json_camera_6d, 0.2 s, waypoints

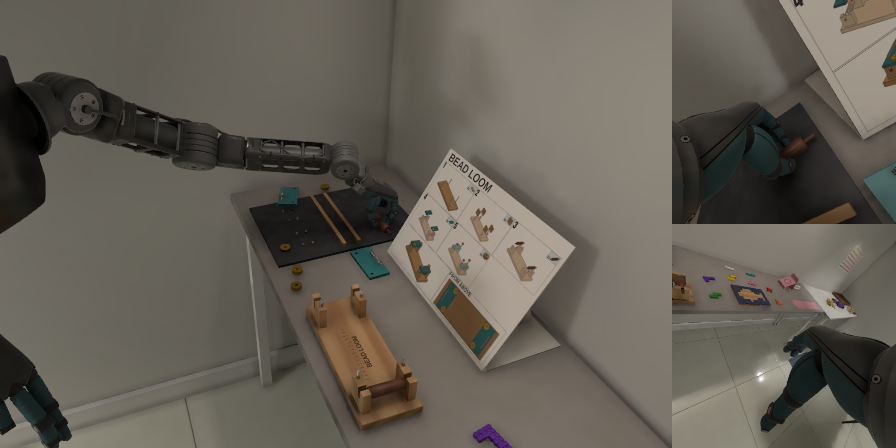R -369 226 676, 0 83 56, 85 30 -43, 96, tips 15 -12 123, 24 105 124, 6 106 125, -10 40 66. L 120 -7 1513, -2 83 56, -92 21 -33, 17, tips 16 -30 124, 23 -62 125, 6 -61 126, -10 -40 60. Base. Camera 866, 0 -83 -56
{"right": {"position": [-0.369, 0.226, 0.676], "rotation": [0.522, -0.476, 0.708, 0.853, 0.296, -0.430], "gripper": 0.096, "thumb": [0.015, -0.012, 0.123], "index": [0.024, 0.105, 0.124], "middle": [0.006, 0.106, 0.125], "ring": [-0.010, 0.040, 0.066]}, "left": {"position": [0.120, -0.007, 1.513], "rotation": [0.389, 0.526, -0.757, -0.921, 0.206, -0.330], "gripper": 0.017, "thumb": [0.016, -0.030, 0.124], "index": [0.023, -0.062, 0.125], "middle": [0.006, -0.061, 0.126], "ring": [-0.010, -0.040, 0.060]}, "base": [0.000, 0.000, 0.000]}

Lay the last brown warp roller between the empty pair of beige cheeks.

{"right": {"position": [-0.369, 0.226, 0.676], "rotation": [0.522, -0.476, 0.708, 0.853, 0.296, -0.430], "gripper": 0.096, "thumb": [0.015, -0.012, 0.123], "index": [0.023, 0.106, 0.124], "middle": [0.006, 0.106, 0.125], "ring": [-0.010, 0.040, 0.066]}, "left": {"position": [0.120, -0.010, 1.511], "rotation": [0.389, 0.526, -0.757, -0.921, 0.206, -0.330], "gripper": 0.003, "thumb": [0.016, -0.040, 0.121], "index": [0.023, -0.058, 0.124], "middle": [0.006, -0.055, 0.124], "ring": [-0.010, -0.040, 0.059]}, "base": [0.000, 0.000, 0.000]}
